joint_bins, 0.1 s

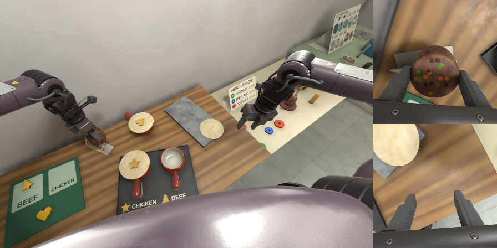R joints 110 79 -119 116 -74 4 -45, 398 -337 172, 3 12 -99, -16 -98 -13, 54. L joints 97 47 -118 82 -68 8 -104, 537 312 123, 1 -1 -100, -76 -65 0, 67. Torso joints 851. Base. Camera 125 -15 690, 54 -13 -83, -22 -97 0

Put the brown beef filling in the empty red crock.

128 128 128 128 128 128 128 125 128 129 131 138 126 125 139 147 128 128 128 128
